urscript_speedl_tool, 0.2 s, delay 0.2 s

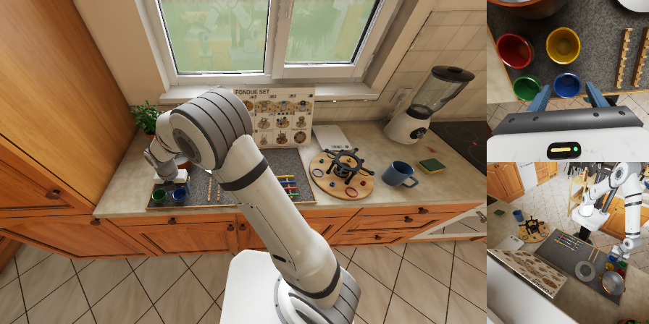R -267 629 390, 0 100 0, 100 0 4, 70. Base. Camera 687, 0 75 66, 100 0 0

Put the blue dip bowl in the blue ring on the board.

speedl(in_tool([-0.002, 0.000, 0.020, 0.00, 0.00, 0.00]), a=5)
rq_move(93)
set_base([0.000, 0.000, 0.00])
